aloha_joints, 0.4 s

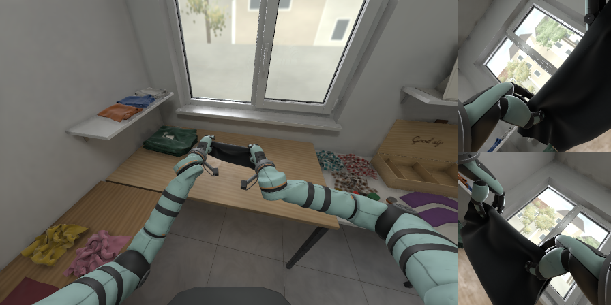R joints 47 42 -60 115 2 -79 104, 539 -88 1198, 73 10 -68, 68 9 73, 9, tips 16 37 102, 17 72 108, 2 46 107. L joints 27 6 -17 99 1 -48 37, 597 74 1198, 72 -14 -68, -66 14 -73, 13, tips 15 -35 103, 18 -73 108, 3 -47 107. Torso joints 456. Base. Head 0 40. Camera 78 -1 1598, 76 0 -65, 0 -100 0
[0.479, 0.107, -0.304, 1.732, 0.009, -0.835, 0.646, 0.16, 0.015, -0.035, 0.103, 0.018, -0.073, 0.108, 0.003, -0.047, 0.107, 0.815, 0.737, -1.045, 2.000, 0.039, -1.375, 1.822, 0.11, 0.016, 0.037, 0.102, 0.017, 0.072, 0.108, 0.002, 0.046, 0.107, 0.456, 0.000, 0.000, 0.000, 0.000, 0.700]

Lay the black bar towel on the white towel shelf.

[0.620, 0.307, -0.341, 1.710, 0.339, -0.828, 0.607, 0.00, 0.014, -0.049, 0.097, 0.018, -0.074, 0.108, 0.004, -0.036, 0.102, 0.833, 0.564, -0.940, 2.025, 0.163, -1.711, 1.784, 0.01, 0.015, 0.049, 0.097, 0.017, 0.072, 0.108, 0.004, 0.035, 0.102, 0.456, 0.000, 0.000, 0.000, 0.000, 0.700]
